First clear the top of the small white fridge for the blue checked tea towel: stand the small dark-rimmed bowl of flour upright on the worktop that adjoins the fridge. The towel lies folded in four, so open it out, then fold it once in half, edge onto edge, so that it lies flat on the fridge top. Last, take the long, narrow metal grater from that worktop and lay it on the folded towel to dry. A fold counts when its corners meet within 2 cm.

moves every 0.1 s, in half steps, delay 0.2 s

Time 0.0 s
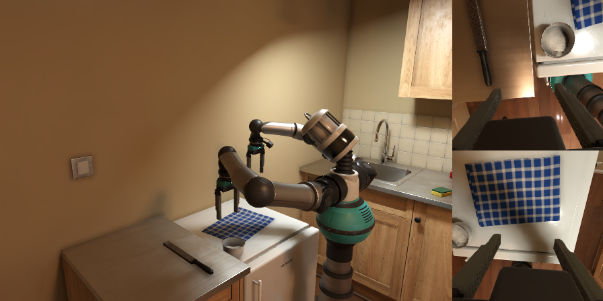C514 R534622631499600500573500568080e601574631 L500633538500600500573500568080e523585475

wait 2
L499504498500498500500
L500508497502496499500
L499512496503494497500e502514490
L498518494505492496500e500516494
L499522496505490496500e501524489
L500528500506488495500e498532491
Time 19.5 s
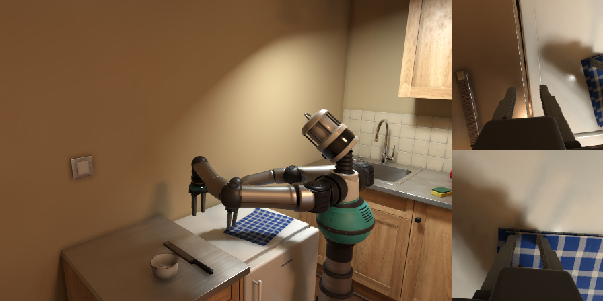C514 R504689622489599508559500580035e576616609 L468651583493599513576497565035e504604515

hold
hold
R500506500500500500490
R500506500500500500490
R500506500500500500490
R500506500500500500503
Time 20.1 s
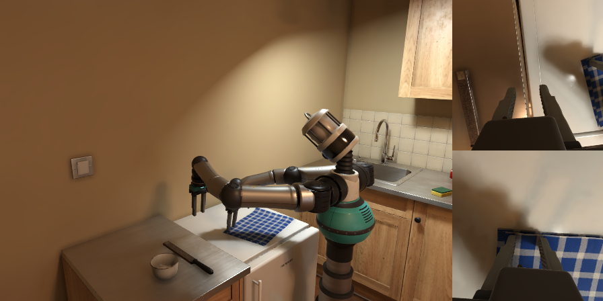C514 R504690622489599508559500580030e576617608 L468651583493599513576497565035e504604515

R500506500500500500497
hold
hold
hold
R502506499500500500491
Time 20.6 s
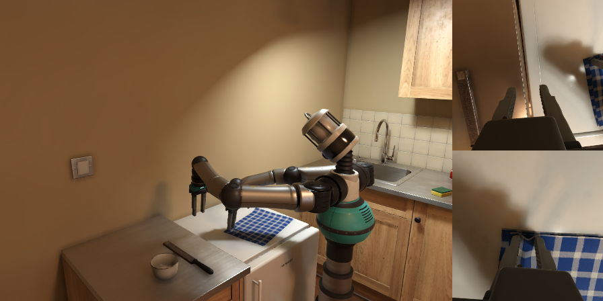C514 R503690622488599508559500580022e576617608 L468651583493599513576497565035e504604515

hold
R501506502499500498503 L498500501
hold
R502506499502500499493
R502506499502500499491
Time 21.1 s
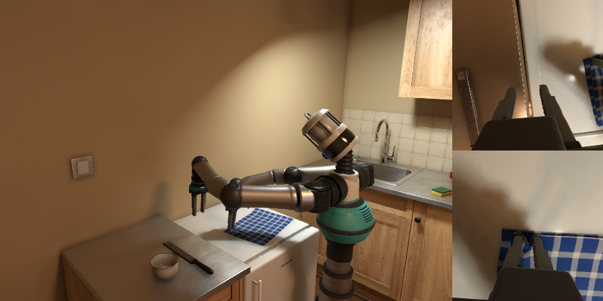C514 R503690622489599508559500580017e576617608 L468651583493599513576497565035e504604516

R502506499500500500495
R501506502500500500505
R501506502
hold
hold
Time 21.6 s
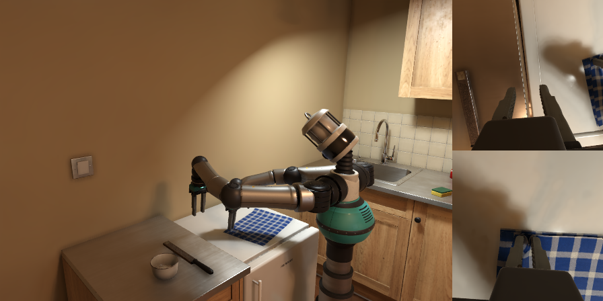C514 R504690622489599508559500581012e576617608 L468651583493599513576497565035e504604516

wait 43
R500506500500500500494
R500506500500500500494
hold
R503506500499500498505
R503506500499500498495
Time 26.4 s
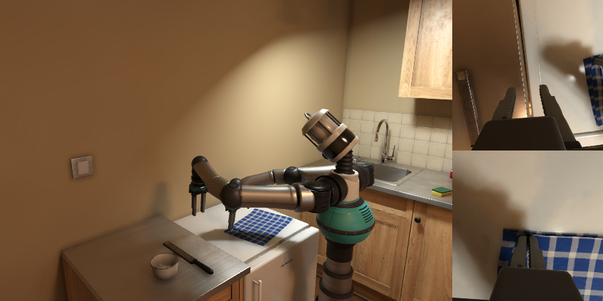C514 R503690622489599509559500581003e576617608 L468651583493599513576497565035e504604516

hold
hold
hold
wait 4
R508488501
R515470502
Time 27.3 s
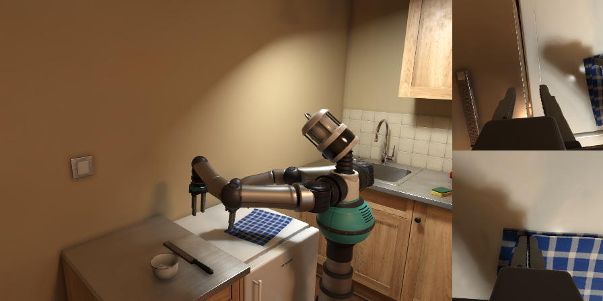C514 R503690622489599508559500581002e575617608 L468651583493599513576497565035e504604516

R525456505
R535448501499502498500
R549440502496512495500e539440559 Le502500499
R564434503492526494500e544434557 L507502505499498498500
R582432503489542491500e550440557 L538514531495488497500
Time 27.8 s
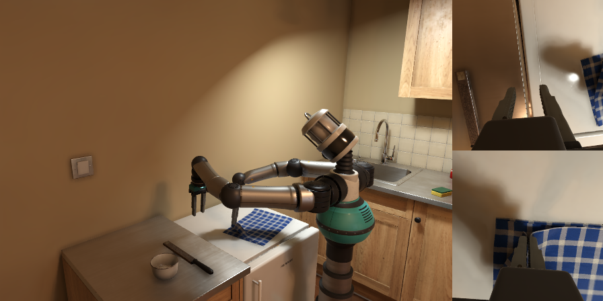C514 R508681622489599508560500580002e581609620 L468651583493599513576496565035e504604516

R595434502487552488500e560448556 L571528557489480494500
R597450505488556489500e565456553 L585536569488480492500
R595470505491552492500e568462547 L581540565488480492500
R588486503495548494500e568474541 L572542562492484494500
R583498504497544497500e567482537 L567542558493488495500
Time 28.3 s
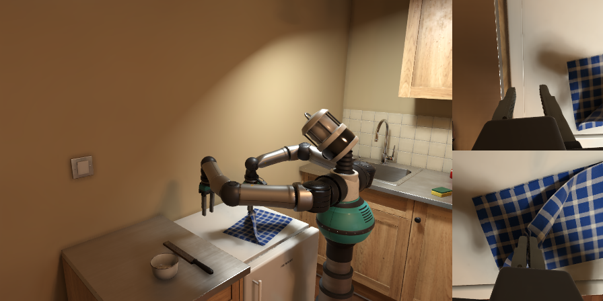C514 R530665623498600502585501552002e596593636 L481656593496600506568498574035e504605524

R583508504500542497500 L559542555495492497500
R582510503500540500500 L552544553499496498500
R582518503500538500500 L545548548
R574522502499536498500 L538550546
R548516500499522498500 L531552545e518520545
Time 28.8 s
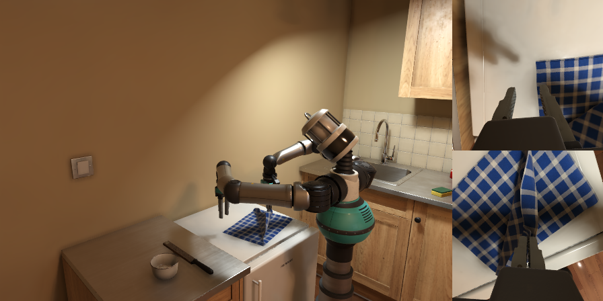C514 R551664624500600500598500518002e615588646 L497666607500600500560500580035e507610540

L524550540e518516542
L513530524
L504510507
hold
R500500500500502500500
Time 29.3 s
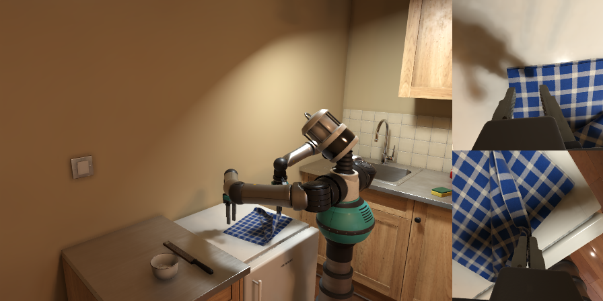C514 R564667625500600500600500498002e624588649 L506680619500600500560500580035e512615550

hold
L500500500
hold
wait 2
L501520504498502501500
L504540510
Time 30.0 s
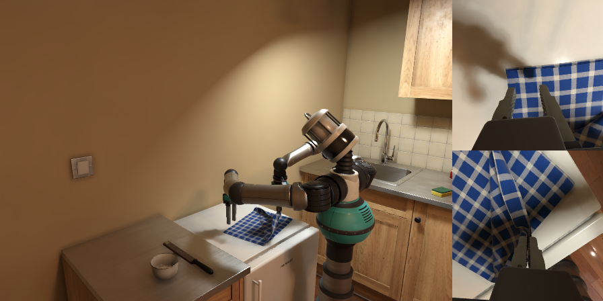C514 R564667625500600500600500497002e624588649 L506680619500600501560499580035e512615550

L504544510500504500500
L501536507
L500528503
L501522502
L500516500
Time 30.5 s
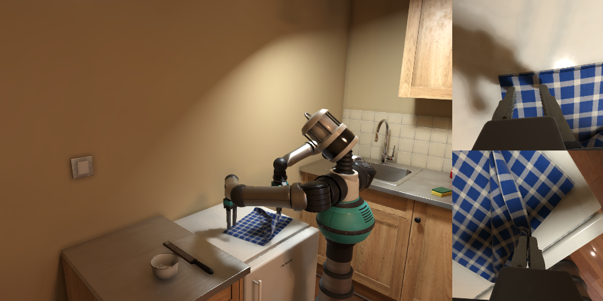C514 R564667625500600500600500497002e624588649 L507688621500600500562500579035e514619553

L500512500
L500512500
hold
hold
L500508497
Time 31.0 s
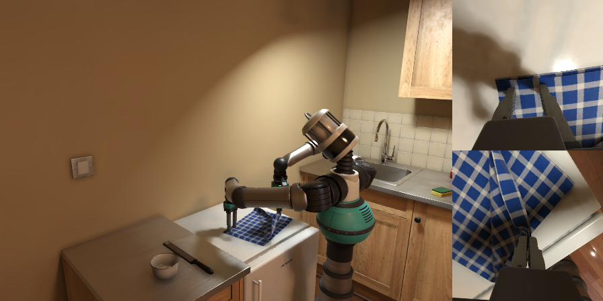C514 R564667624500600500600500497002e624588649 L507691621500600501562500579035e514621554

L500506497500500500490
L500506497500500500490
L502506499
L502506499499500498504
L502506499499500498496
hold
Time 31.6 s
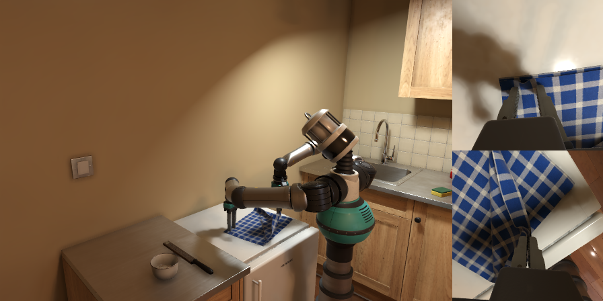C514 R564667625500600500600500497002e624588649 L507691621499600501562500579026e514621553

hold
hold
L502506499500500500492
hold
hold
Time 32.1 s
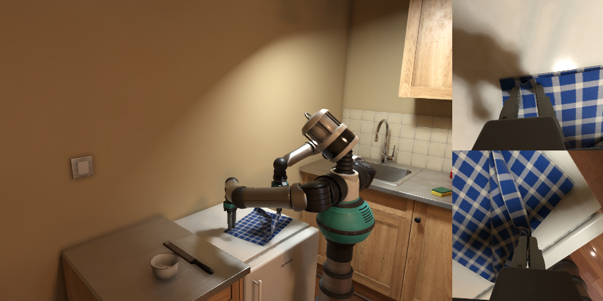C514 R564667625500600500600500497002e624588649 L507691621500600501562500579022e514621553

L499506498499500498494
hold
L500506497500500500494
L500506497500500500494
hold
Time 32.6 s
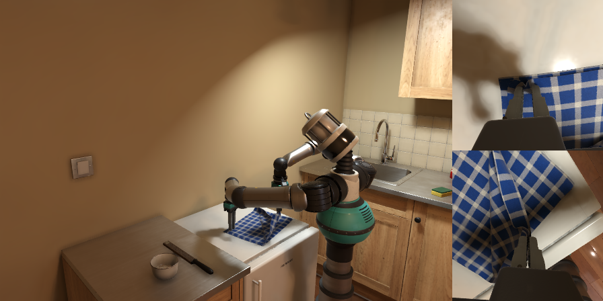C514 R564667625500600500600500497002e624588649 L507691621500600501562499579012e514621554

hold
L500506497497500500495
hold
hold
L499506498500500500500
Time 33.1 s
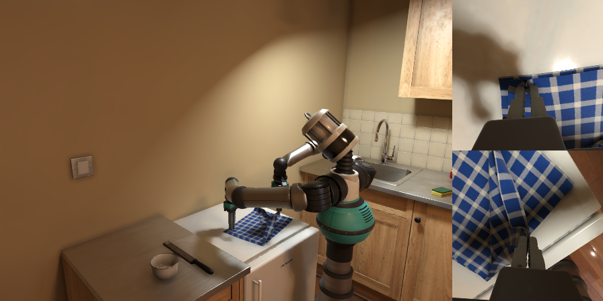C514 R564667625500600500600500497002e624588649 L507691621500600501562500579008e514621553

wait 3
L500506497499500498510
L500506497500500500504
hold
hold
L499506498499500498511
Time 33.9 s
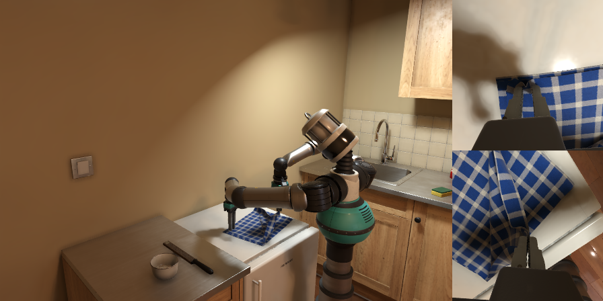C514 R564667625500600500600500497002e624588649 L507691621500600501562499579013e514621553

hold
hold
hold
L500506497498500501512
hold
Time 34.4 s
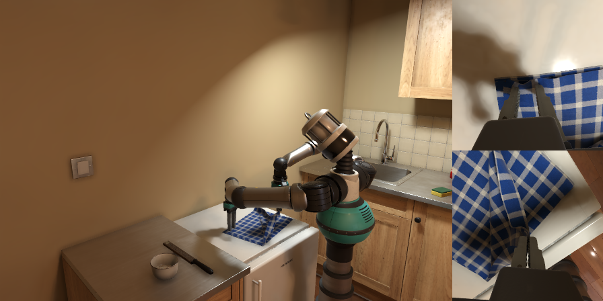C514 R564667625500600500600500497002e624588649 L507691621500600501562499579023e514621553

hold
L500506497499500498500
hold
L500496497
L500484497
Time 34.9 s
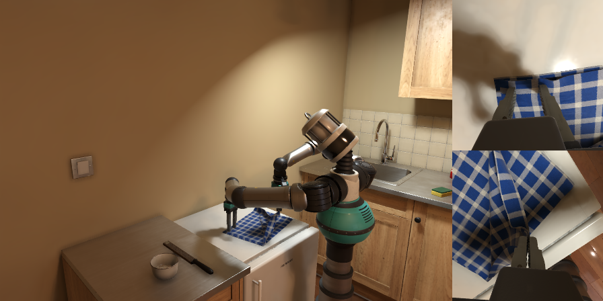C514 R564667625500600500600500497002e624588649 L507691621500600501562500579035e514621553

L502472496
L505466496
L507462496
L509462495
L506474495
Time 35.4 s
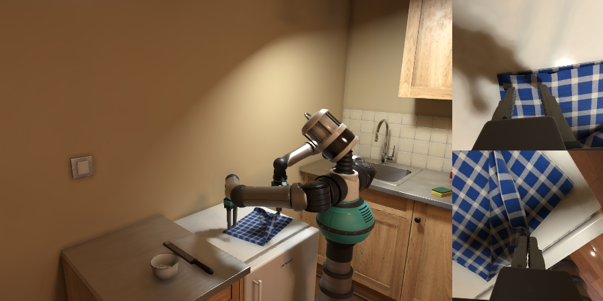C514 R564667625500600500600500497002e624588649 L507686621500600500562500578035e513618552

L503490497
hold
hold
hold
L493518501500498500500
L487534503
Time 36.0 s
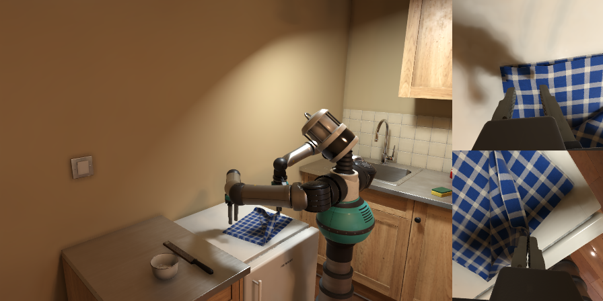C514 R564667625500600500600500497002e624588649 L509680620500600500562500579035e512616551

L487538503500498500500e505510506
L493532504500498500500
L496524501
L499520498
L500516500
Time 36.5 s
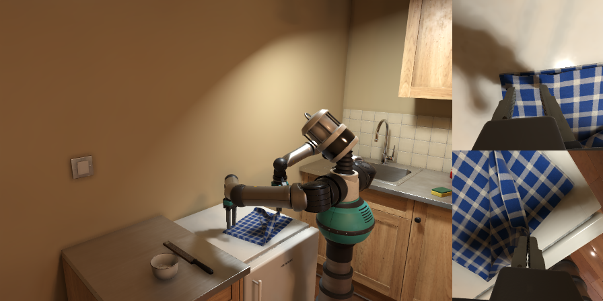C514 R564667625500600500600500497002e624588649 L506688620500600500561500580035e513619553

L498512501
hold
L500506500
hold
hold
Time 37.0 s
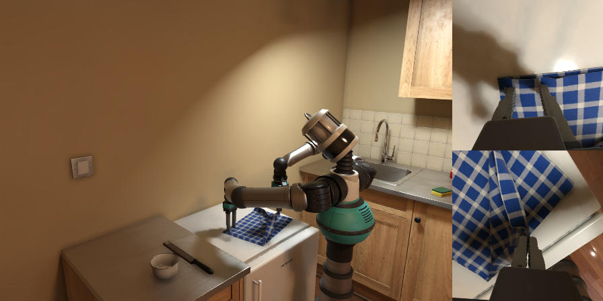C514 R564667625500600500600500497002e624588649 L506691620500600500560500580035e514620553

L500506500500500500490
L500506500500500500490
hold
L502506499500500500503
L502506499500500500496
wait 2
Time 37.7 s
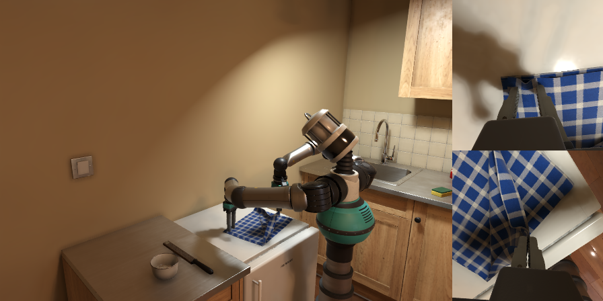C514 R564667625500600500600500497002e624588649 L506691621499600501561500580026e514620553

hold
hold
hold
L500506497499500498492
hold
hold
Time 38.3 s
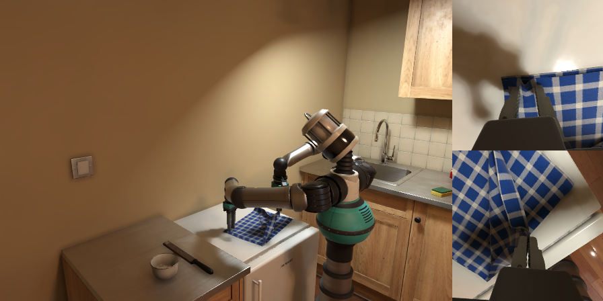C514 R564667625500600500600500497002e624588649 L506691621499600501561500580023e514620553

hold
L500506500500500500495
hold
hold
L502506499499500498496
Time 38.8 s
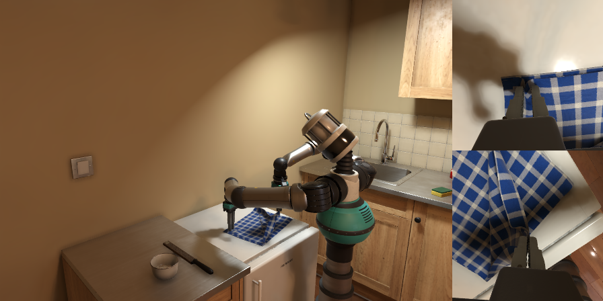C514 R564667625500600500600500497002e624588649 L506691620500600501561500579011e514620553

hold
L502504499500498500504
L500504497500500500495
hold
hold
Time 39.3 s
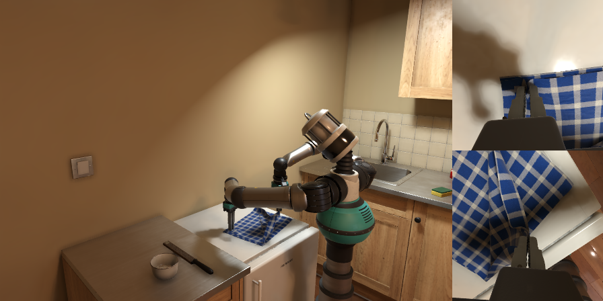C514 R564667625500600500600500497002e624588649 L506691621500600501560500580006e514620553

hold
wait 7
R504480507500520503500 L501474489503482503500
R510458515501538507500 L500440479507466505500
R513446515499544511500 L499418472510460505500
R512444516501542513500e547470499 L501416467510460505500
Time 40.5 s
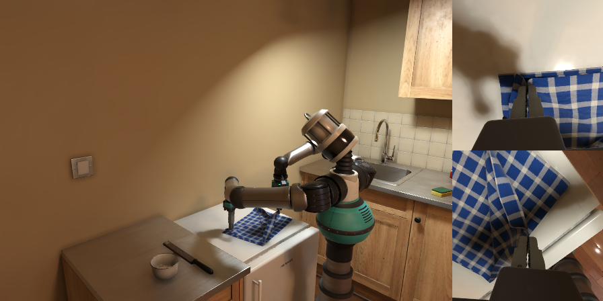C514 R564665626498600500599502487002e625587649 L506687619498600502554499584002e513620551

R510440518502536514500e546468495 L499414466512460505500
R510436515503530513500 L498410464514460507500
R512432514505522514500 L498408462514458507500
R510430518505514517500 L500404460515456505500
R510426518506506519500 L497400454518452505500e492456446
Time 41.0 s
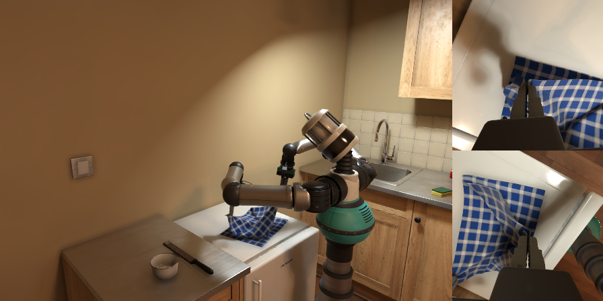C514 R567648630486599504588514455002e638580648 L506663610489599512519490598002e506610536

R510422515509502519500 L496394447521448508500e495450440
R510414515511498522500 L495388440526442512500
R509410516514496525500 L493384437533434514500
R509406516515496527500e558492484 L492380433536430514500
R509400516517496528500e555492481 L491376429537432512500
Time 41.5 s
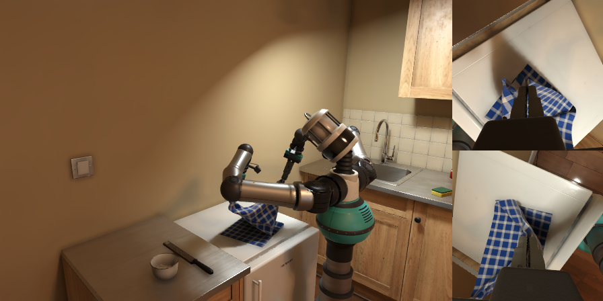C514 R570626634467594512582535454002e653576646 L504634596472593524474469591002e504599520

R509398513517494528500e548494482 L493374429537438512500e516448449
R508396512517494525500 L497376433536446511500e525434446
R506396510515496524500 L501380441531460508500e532432445
R507396508513496521500 L505384448527478506500e538438446
R510392502510498518500 L510380457521498506500e534452454
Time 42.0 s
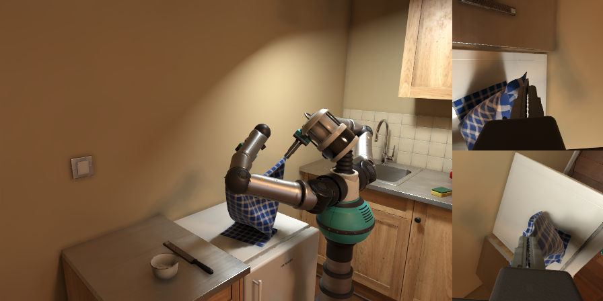C514 R573599638444580523572560465002e666574642 L503601577446578531439438549002e508586504

R514388498509498516500 L515380463517512507500e531464460
R518386490509500513500 L516380467514524509500e528472468
R522382486508500512500 L518378469513532512500e521480476
R524382482508500512500 L519382470512536514500e518480487
R524388482508500512500e483468483 L517390474509534513500e516476494
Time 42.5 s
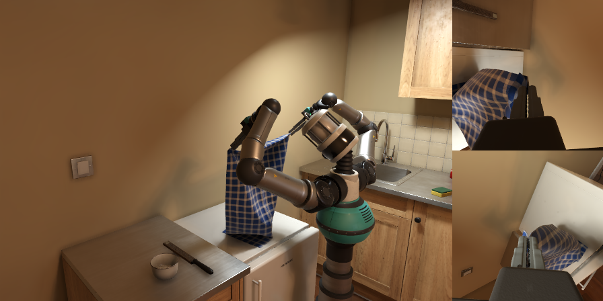C514 R577569637433568528562573472002e669568637 L506568566444569547446427542002e517574492

R519402486505500512500 L515404481509528513500
R512418489505500512500 L509420486509520511500
R508432493506500510500 L506434492508512509500
R506444495506502510500 L505442493509506508500
R503452497505502512500 L503452497509502508500
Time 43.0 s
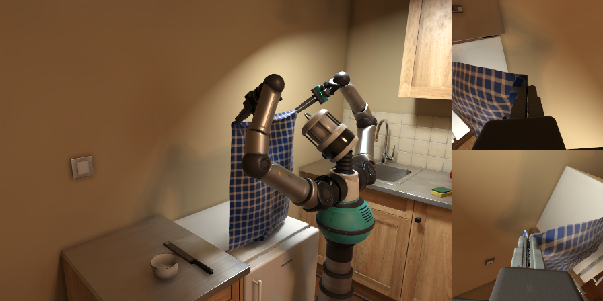C514 R582542633426559531554581477002e666559632 L510542560453559566465419547002e522567491

R502460499505500512500 L502460499509498508500
R499472498504500510500 L502472499508496506500
R500484500504500507500 L500484500507498505500
R500492500
L497498500
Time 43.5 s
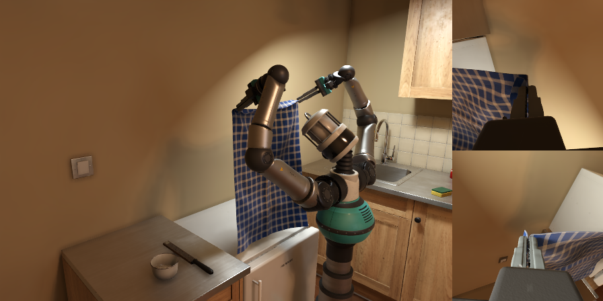C514 R583531632421551534547586480002e664556629 L511532560450551570470414541002e524563493

hold
L500500500
hold
hold
hold
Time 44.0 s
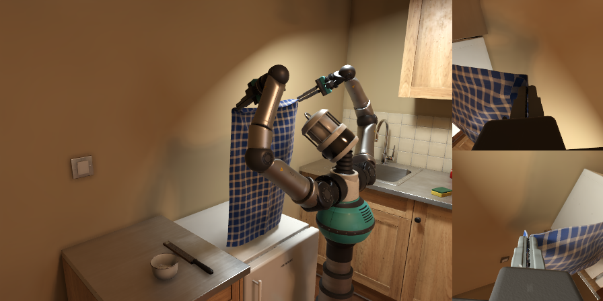C514 R583531632421550534546587481002e665556629 L511531560449550570471413540002e524563493

hold
hold
hold
hold
hold
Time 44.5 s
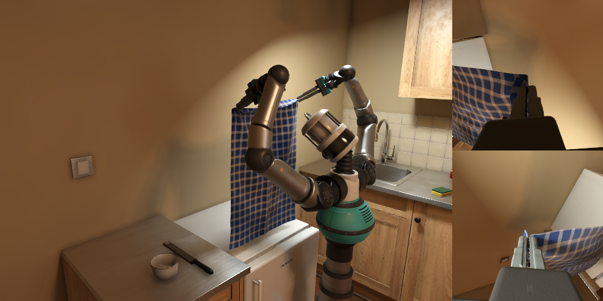C514 R583531632421550534546587481002e665556629 L511531560449550570471413540002e524563493

hold
hold
hold
hold
hold
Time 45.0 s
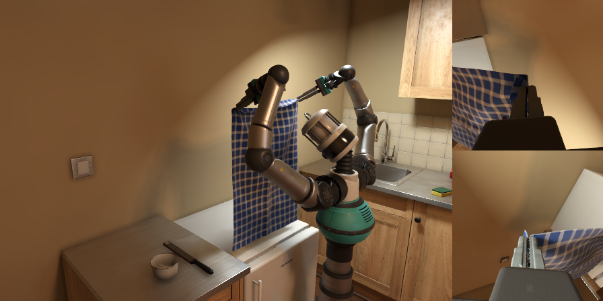C514 R583531632421550534546587481002e665556629 L511531560449550570471413540002e524563493

hold
hold
hold
hold
hold
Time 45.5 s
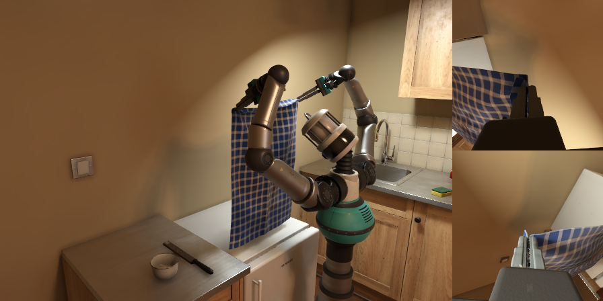C514 R583531632421550534546587481002e665556629 L511531560449550570471413540002e524563493

hold
hold
hold
hold
hold
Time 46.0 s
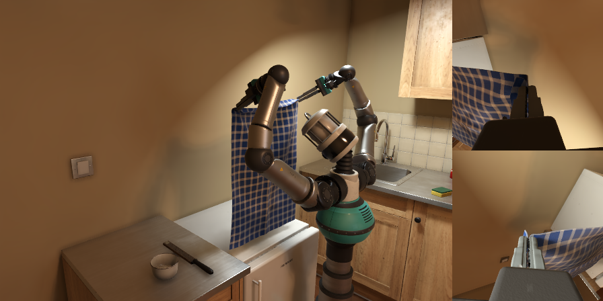C514 R583531632421550534546587481002e665556629 L511531560449550570471413540002e524563493

hold
hold
hold
hold
hold
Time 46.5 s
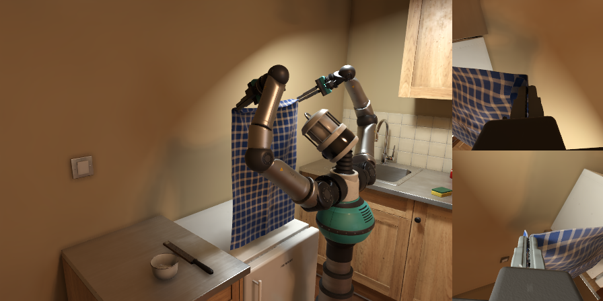C514 R583531632421550534546587481002e665556629 L511531560449550570471413540002e524563493

hold
hold
hold
hold
hold
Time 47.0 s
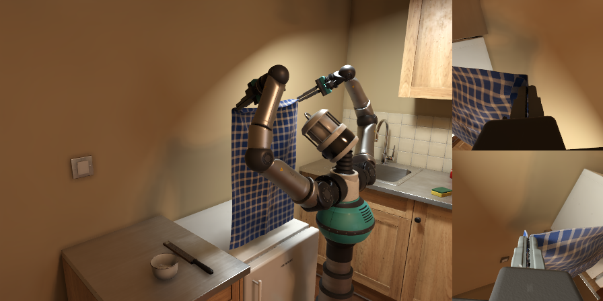C514 R583531632421550534546587481002e665556629 L511531560449550570471413540002e524563493

hold
hold
R474512528497500497500 L474512528497466497500
R448524556496502495500 L447524555495436494500
R437536574498502494500 L436534572493438495500
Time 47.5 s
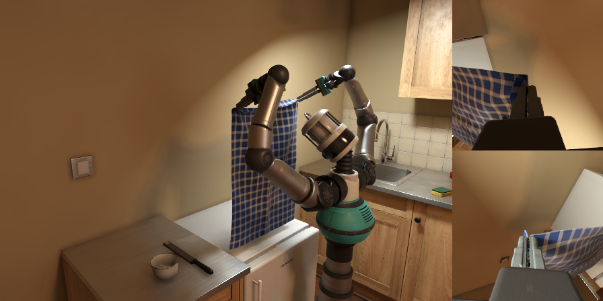C514 R582531633421550534546587481002e665556629 L510531560448550569469413539002e524563493

R437542568498502494500 L437540568496456495500
R441550557499502496500 L438550560499476498500
R442560559500502497500 L438560562499494498500
R443574563499502498500 L439574567e471532515
R445584562497502497500 L440584565500504497500e471536509
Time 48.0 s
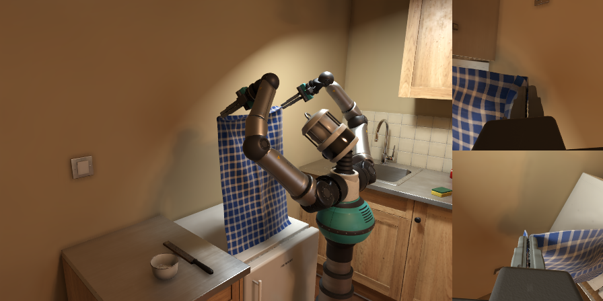C514 R566542650424556534551583478002e656559635 L494543578427554540452416526002e523558508

R447592557 L441592563500506497500
R447600557499502498500 L439598564499506496500
R446602560499502498500e484536524 L441600563497504497500
R448598559e480532520 L444598560499504498500
R450592555500500500500 L445594559500504500500
